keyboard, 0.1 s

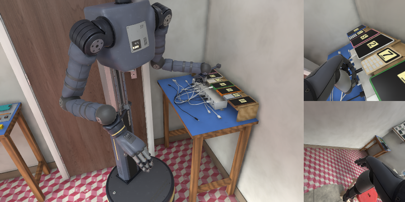R -89 621 548, 0 100 0, 88 0 -48, 96, tips 15 -12 123, 21 106 124, 4 106 125, -13 107 122, -28 104 102. L 337 731 1324, 19 98 10, 25 5 -97, 0, tips 18 -42 106, 20 -51 107, 7 -43 69, -10 -40 61, -21 -39 55. Base. Camera 830, -3 54 84, 100 5 0

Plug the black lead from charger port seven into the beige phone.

L> d1 q1 middle 0 0 -1 ring 0 0 -1
